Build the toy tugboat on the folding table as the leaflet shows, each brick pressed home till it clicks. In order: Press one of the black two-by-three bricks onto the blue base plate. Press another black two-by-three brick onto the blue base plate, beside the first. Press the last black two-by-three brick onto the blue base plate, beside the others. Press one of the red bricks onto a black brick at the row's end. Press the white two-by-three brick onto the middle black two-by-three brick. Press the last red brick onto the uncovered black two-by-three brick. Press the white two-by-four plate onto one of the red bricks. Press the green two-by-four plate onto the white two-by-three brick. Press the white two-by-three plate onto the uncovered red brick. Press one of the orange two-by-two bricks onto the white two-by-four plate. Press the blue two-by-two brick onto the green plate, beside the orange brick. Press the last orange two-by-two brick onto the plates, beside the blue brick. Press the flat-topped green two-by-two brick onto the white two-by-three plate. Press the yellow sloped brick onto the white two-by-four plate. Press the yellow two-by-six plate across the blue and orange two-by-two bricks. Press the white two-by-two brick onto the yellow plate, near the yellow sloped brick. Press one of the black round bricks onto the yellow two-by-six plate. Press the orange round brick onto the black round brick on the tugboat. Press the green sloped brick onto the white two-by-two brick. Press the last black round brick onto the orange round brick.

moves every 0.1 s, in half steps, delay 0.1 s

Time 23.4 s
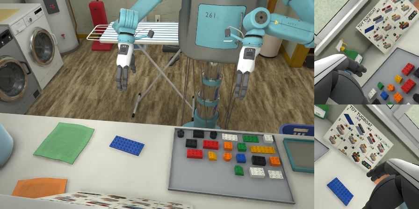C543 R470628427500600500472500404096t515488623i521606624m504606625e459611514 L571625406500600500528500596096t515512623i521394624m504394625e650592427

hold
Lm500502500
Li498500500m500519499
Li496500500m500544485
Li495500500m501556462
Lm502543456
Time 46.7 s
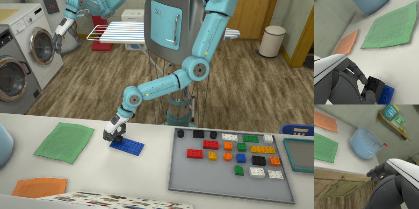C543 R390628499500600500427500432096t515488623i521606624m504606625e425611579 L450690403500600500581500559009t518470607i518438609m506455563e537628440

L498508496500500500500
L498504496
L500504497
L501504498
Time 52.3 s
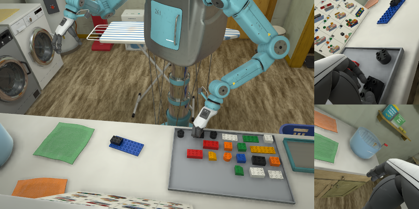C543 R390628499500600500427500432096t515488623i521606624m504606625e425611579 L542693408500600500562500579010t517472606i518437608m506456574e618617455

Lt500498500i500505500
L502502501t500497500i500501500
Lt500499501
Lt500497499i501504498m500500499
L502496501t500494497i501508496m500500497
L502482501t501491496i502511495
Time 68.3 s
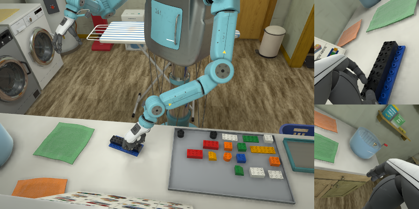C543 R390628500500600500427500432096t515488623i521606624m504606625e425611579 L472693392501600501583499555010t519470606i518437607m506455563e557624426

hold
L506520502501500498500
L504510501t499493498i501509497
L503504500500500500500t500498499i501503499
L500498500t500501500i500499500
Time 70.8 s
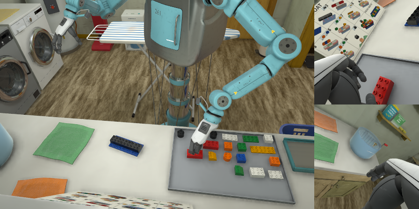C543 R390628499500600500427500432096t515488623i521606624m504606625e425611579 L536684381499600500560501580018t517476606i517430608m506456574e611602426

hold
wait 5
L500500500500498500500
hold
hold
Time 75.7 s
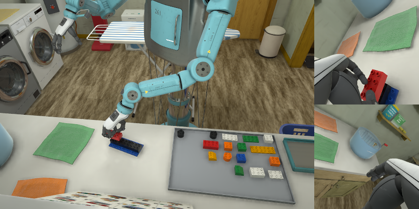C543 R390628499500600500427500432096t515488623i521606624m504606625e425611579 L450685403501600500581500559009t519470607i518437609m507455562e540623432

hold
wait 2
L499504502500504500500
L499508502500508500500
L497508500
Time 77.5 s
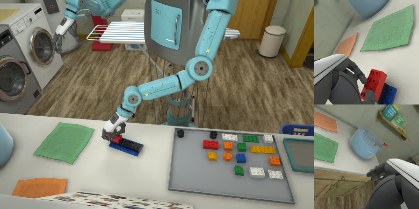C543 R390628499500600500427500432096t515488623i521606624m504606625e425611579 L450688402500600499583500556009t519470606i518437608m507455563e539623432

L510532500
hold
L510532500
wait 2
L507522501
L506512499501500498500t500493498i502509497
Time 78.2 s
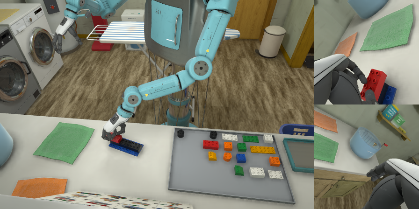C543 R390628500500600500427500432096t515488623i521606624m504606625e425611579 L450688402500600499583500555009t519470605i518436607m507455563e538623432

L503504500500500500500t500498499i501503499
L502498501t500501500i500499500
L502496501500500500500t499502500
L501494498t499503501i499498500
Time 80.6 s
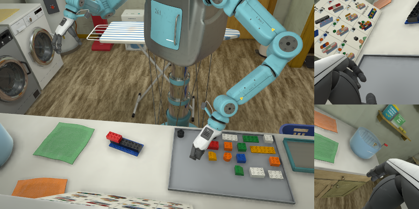C543 R390628499500600500427500432096t515488623i521606624m504606625e425611579 L543684373500600500567501574018t517476606i517430608m507456574e612594422

L609502466500492500500
L609500466501492498500
L607500465501492498500
L607502465500492500500
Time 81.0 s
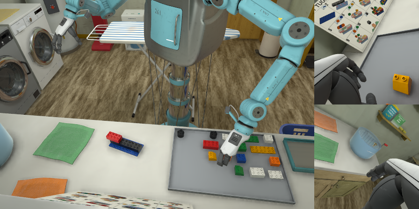C543 R390628499500600500427500432096t515488623i521606624m504606625e425611579 L566684366500600500563500578018t517476606i517430608m507456574e615583420

L603502467500492500500
L595500471498492499500
L571500478500494497500
L544502486501496498500
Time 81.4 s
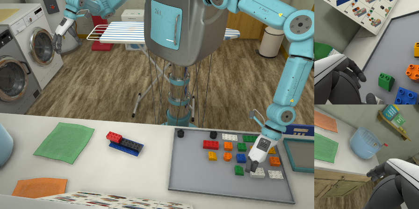C543 R390628499500600500427500432096t515488623i521606624m504606625e425611579 L587684359500600499558501581018t517476606i517430608m507456574e614579418

L519500492
L506500499500498500500
hold
hold
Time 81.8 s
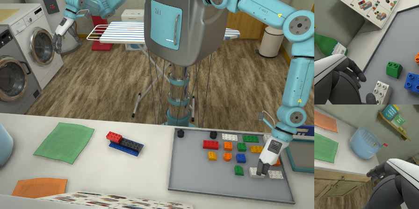C543 R390628499500600500427500432096t515488623i521606624m504606625e425611579 L591684358500600500557500582018t517476606i517430608m507456574e614579418

hold
hold
L499514502
L499526502
L497534500
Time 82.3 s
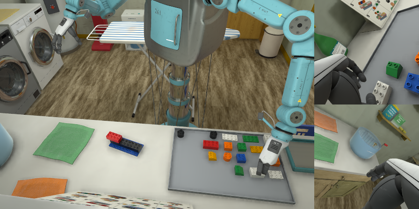C543 R390628499500600500427500432096t515488623i521606624m504606625e425611579 L590686358500600500557500582018t517476606i517430608m507456574e614582419

L497534500
L499528502
L500518500t500497500i500503500
L501510498t500495500i500505500
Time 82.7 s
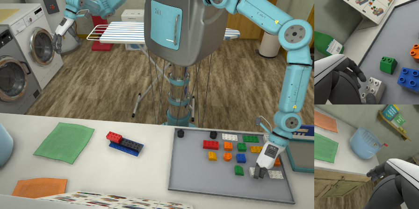C543 R390628499500600500427500432096t515488623i521606624m504606625e425611579 L590692359500600500557500582018t517476606i517430608m507456574e612588419

hold
Li501505500
Li501505500
Lt500498500i501505500
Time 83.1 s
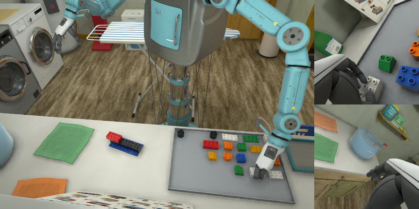C543 R390628499500600500427500432096t515488623i521606624m504606625e425611579 L590693358500600500557500582010t518471606i518436608m507456574e612588419

Lt500499500i501505500
Li500502499
Lt500495498i501505497m500500497
Lt500492496i501509495
L500496500t500491496m500500497
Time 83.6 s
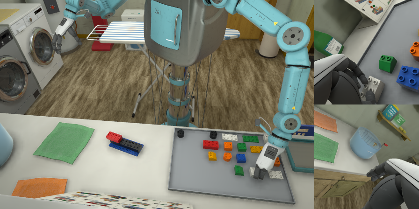C543 R390628499500600500427500432096t515488623i521606624m504606625e425611579 L590693358500600500557500582009t518471606i518437608m507456573e612588419

L500484500t501490496i502512495m500500497
L488466503m500500497
L467450509500502500500t500490495i502512494m500500497
L438454520500504500500m500500497
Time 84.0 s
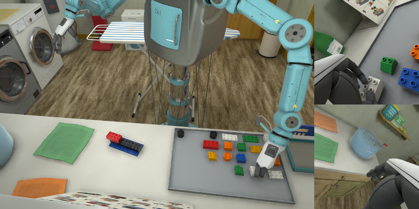C543 R390628499500600500427500432096t515488623i521606624m504606625e425611579 L588688359500600500557500582009t519471607i518438609m507456569e614581419

L411472529500506500500
L397488533500508500500m500500497
L397492530500508500500
L395492529499508502500m500500497e500546516
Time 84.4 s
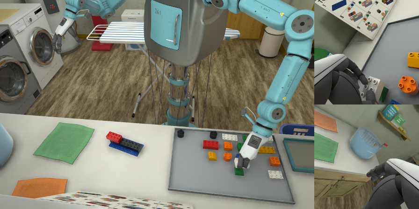C543 R390628499500600500427500432096t515488623i521606624m504606625e425611579 L570683365501600500561500580009t519470607i518438609m507456566e616583421

L397494530499508502500
L397496530500508500500
L394496531502508501500
L395496532500508503500
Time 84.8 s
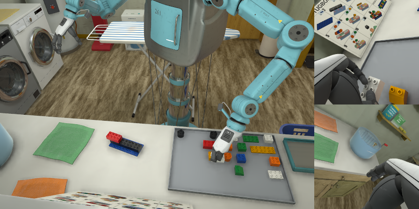C543 R390628499500600500427500432096t515488623i521606624m504606625e425611579 L548682371501600500565500576009t519470607i518438609m507456563e613595423

L395496532499508502500
L397496530500508500500
L395496532500508500500
L395496532500508500500
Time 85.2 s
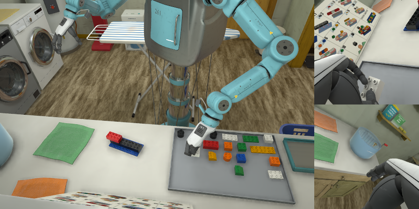C543 R390628499500600500427500432096t515488623i521606624m504606625e425611579 L526681378500600500569500572009t519470607i518438609m507456563e603608424

L395496532500508500500
L397496530500508500500
L397496530499508502500
L397496533499508502500
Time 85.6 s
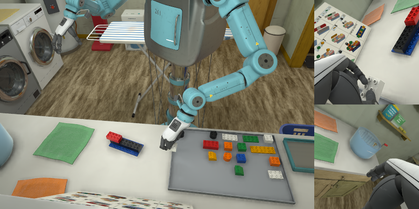C543 R390628499500600500427500432096t515488623i521606624m504606625e425611579 L504680385500600500573500568009t519470607i518438609m507456563e587619425

L397498533500508500500
L397498530500508500500
L397498530502508501500
L400500530502506501500
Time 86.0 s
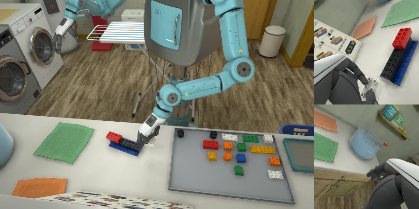C543 R390628499500600500427500432096t515488623i521606624m504606625e425611579 L482680391500600500577500563009t519470607i518438609m507456563e568624426

L405502529499506502500t498490495m500499499
L424502524499506502500
L452504515500506500500
L475506509
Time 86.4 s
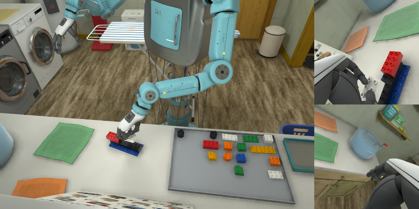C543 R390628499500600500427500432096t515488623i521606624m504606625e425611579 L464680397500600500580500560009t518470607i518438609m507455563e554625429

L490504503500502500500
hold
hold
hold
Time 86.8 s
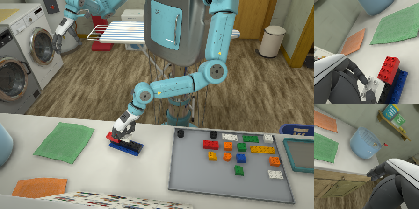C543 R390628499500600500427500432096t515488623i521606624m504606625e425611579 L462681398500600500581500559009t518470607i518438609m507455562e552625429

hold
L499510502500502500500
L498518503500506500500
L498522503
L496518502
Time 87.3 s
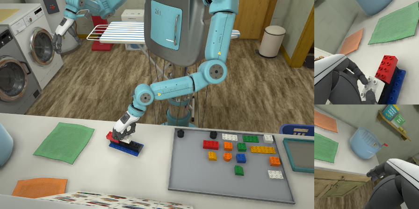C543 R390628499500600500427500432096t515488623i521606624m504606625e425611579 L462684398500600500582500557009t518470607i518438609m507455562e552625429

L496516502
L496512499
L497508498
L497504498
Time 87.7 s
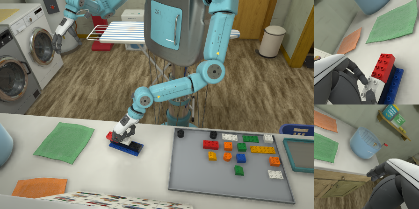C543 R390628499500600500427500432096t515488623i521606624m504606625e425611579 L461687398500600500582500557009t518470607i518438609m507455562e550626430

L497504498
L497504498
L498508499
L503514500
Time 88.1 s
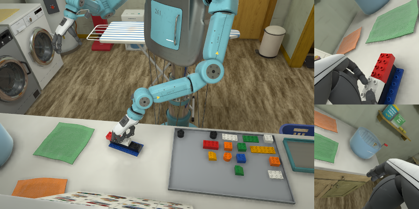C543 R390628499500600500427500432096t515488623i521606624m504606625e425611579 L460687397500600500582500557009t518470607i518438609m507455562e549625430

L504518501500502497500
L506522502
L508526503
L508530503
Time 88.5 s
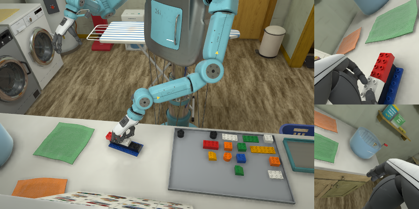C543 R390628499500600500427500432096t515488623i521606624m504606625e425611579 L460688397500600500583500556009t518470606i518437608m507455562e549626431

L509528502502500497500
L510532503t500490496i502512495
hold
hold
L506522502
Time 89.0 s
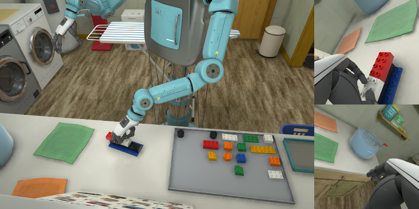C543 R390628500500600500427500432096t515488623i521606624m504606625e425611579 L460688397499600500583501556009t519470606i518437608m507455562e549626431

L504512501501500498500t500493498i502509497
L502504501500500500500t500498499i501503499
L500498500t500501500i500499500e505496494
L500496500t499502500
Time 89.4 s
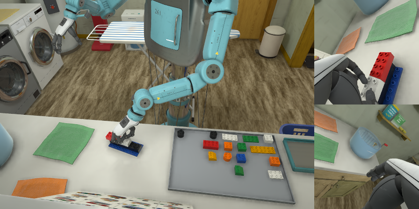C543 R390628499500600500427500432096t515488623i521606624m504606625e425611579 L460688397500600500583500556009t519470606i518437608m507455562e549625430

L500494500t499503501i499498500
L507488501t499504500i499495500m500501502
L518484499t499504500i499494500m500501506
L544484496500498500500m500500507
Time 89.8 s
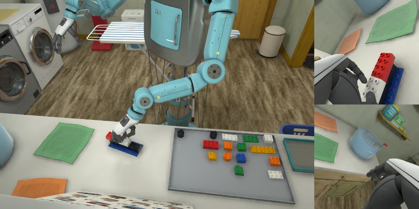C543 R390628499500600500427500432096t515488623i521606624m504606625e425611579 L462686397500600500583500556015t518474606i517432608m507456565e552625429

L572488496499496502500t499502500m500500506
L593496495500492500500m500500506
L603500495500490500500
L606500495500490500500m500500503
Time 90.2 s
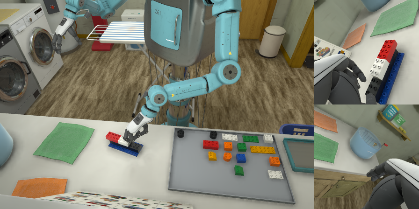C543 R390628499500600500427500432096t515488623i521606624m504606625e425611579 L480684396499600499580501560018t517476606i517430608m507456572e570626428

L607500493501490498500
L606500492501490498500m500500501
L605502494500490500500
L605502497500492500500
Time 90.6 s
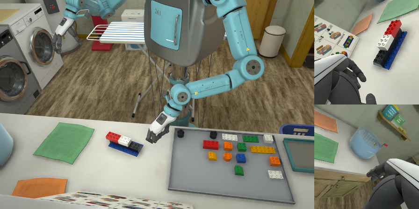C543 R390628499500600500427500432096t515488623i521606624m504606625e425611579 L502684395499600499575501566018t517476606i517430608m507456574e591621429

L606502495501490498500
L605502494501490498500
L605502494500490500500
L606500495500490500500
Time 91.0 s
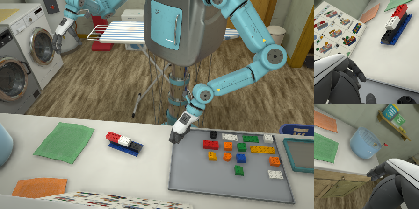C543 R390628499500600500427500432096t515488623i521606624m504606625e425611579 L525684394499600499571501571018t517476606i517430608m507456574e608611430

L606502495501490498500e563430504
L599502494501490498500e553434504
L586502494500490500500e542446508
L564500497500492500500e530464511
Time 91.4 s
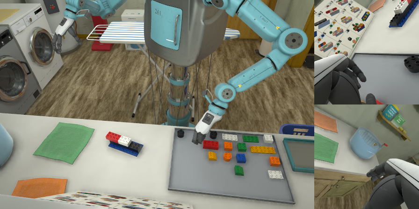C543 R390628499500600500427500432096t515488623i521606624m504606625e425611579 L545684393499600500565501576018t517476606i517430608m507456574e620597432

L542500498500494497500
hold
L506502499
L500502500500500500500
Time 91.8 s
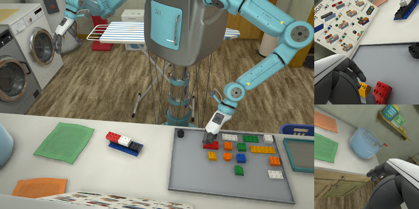C543 R390628499500600500427500432096t515488623i521606624m504606625e425611579 L551684392500600500563500577018t517476606i517430608m507456574e622594433

hold
L500500500
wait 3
L500512500
L499524502
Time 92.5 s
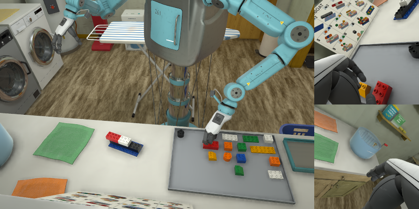C543 R390628499500600500427500432096t515488623i521606624m504606625e425611579 L551684392500600500563500577018t517476606i517430608m507456574e622595433

L499534502
L499534502
L500526500
L500518500t500497500i500503500
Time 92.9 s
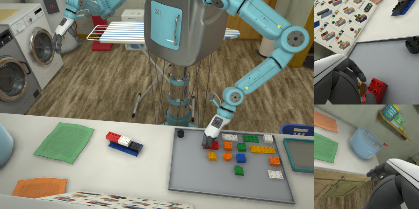C543 R390628499500600500427500432096t515488623i521606624m504606625e425611579 L551691393500600500563500577018t517476606i517430608m507456574e620601436

L500510500t501495500i501505500
L500506500i501505500
Li501505500
Lt500498500i501505500
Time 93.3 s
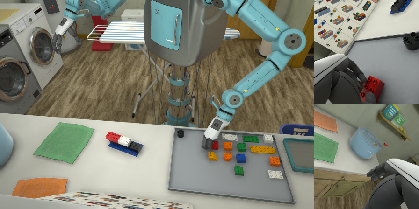C543 R390628499500600500427500432096t515488623i521606624m504606625e425611579 L551693393500600500563500577012t518472606i518435608m507456574e620602436

Li500505500
Lt499498500i500505500
Lt499500500i500501500
Lt500497499i501504498m500500499
Lt500493497i501507496m500500497
L502494501t500491496i502510495
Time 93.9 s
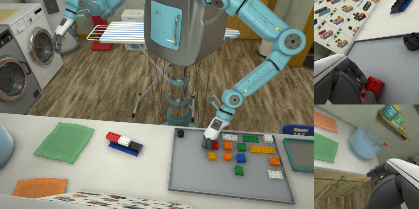C543 R390628499500600500427500432096t515488623i521606624m504606625e425611579 L550693393500600500563500577009t518471607i518437608m507456574e620602436

L502482501m500500497
L486464499500502500500t500490495i502512494m500500497
L462450500500504500500m500500497
L432452499500506500500m500500497
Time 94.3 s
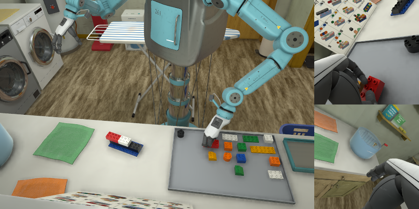C543 R390628499500600500427500432096t515488623i521606624m504606625e425611579 L549688393500600500564500577009t518470607i518437608m507456570e620598433

L408470501500508500500
L393484499500508500500m500500497
L390490500500510500500
L389492498500510500500
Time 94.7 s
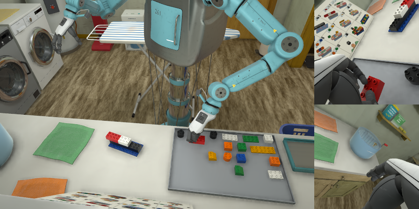C543 R390628499500600500427500432096t515488623i521606624m504606625e425611579 L529682393500600500568500573009t518470607i518437608m507456566e609608429

L388492500502510501500m500500497
L388492500500510503500
L390492500499510502500
L390492500500510500500
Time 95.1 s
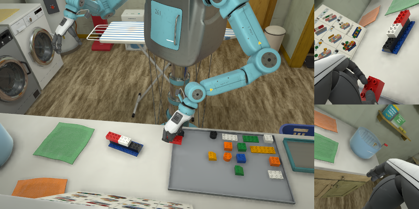C543 R390628499500600500427500432096t515488623i521606624m504606625e425611579 L506681393500600500573500568009t518470607i518437608m507456563e591619427

L390494500500510500500
L393498499500510500500
L400500500499510502500
L419502499499508502500
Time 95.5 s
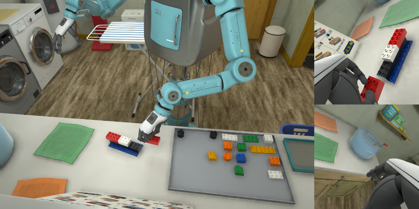C543 R390628499500600500427500432096t515488623i521606624m504606625e425611579 L483680393501600500578499562009t518470607i518437608m507456563e570624425

L446506500499506502500
L472506500
L490502500500502500500
hold
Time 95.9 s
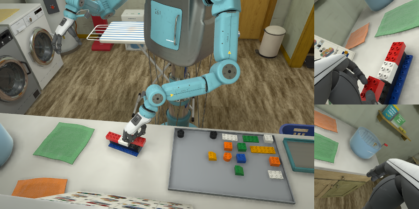C543 R390628499500600500427500432096t515488623i521606624m504606625e425611579 L473681393500600500581500559009t518470607i518437608m507456563e562624426

hold
hold
hold
L499510502500504500500
L496520502500506500500
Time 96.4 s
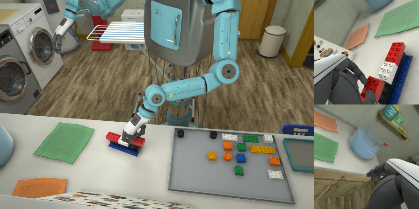C543 R390628499500600500427500432096t515488623i521606624m504606625e425611579 L473681393500600500581500559009t518470607i518437608m507456563e562624426

L496524502
L496520502500502500500
L497516500500502500500
L496510499
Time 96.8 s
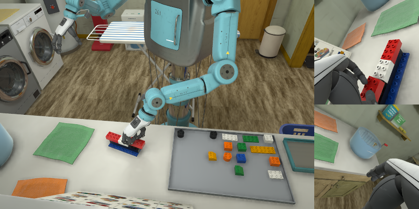C543 R390628499500600500427500432096t515488623i521606624m504606625e425611579 L472685393501600500583500556009t518470607i518437608m507456563e561625427

L497506498
L497504498
L497504498
L497506498
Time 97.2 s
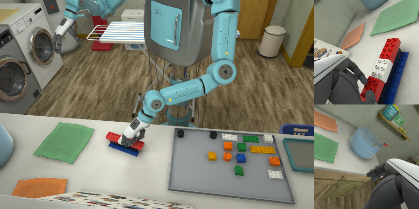C543 R390628499500600500427500432096t515488623i521606624m504606625e425611579 L471687393500600500583500556009t518470607i518437608m507456563e559625427

L498508499
L502512501
L504518501
L506522502501500498500
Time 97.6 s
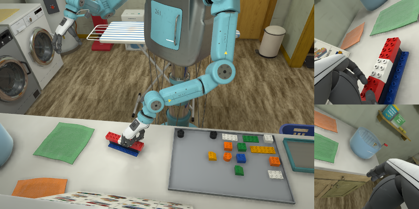C543 R390628499500600500427500432096t515488623i521606624m504606625e425611579 L471687392500600500583500556009t518470606i518437608m507456563e559625427

L508526503
L508530503501500496500
L509528505
L509532505
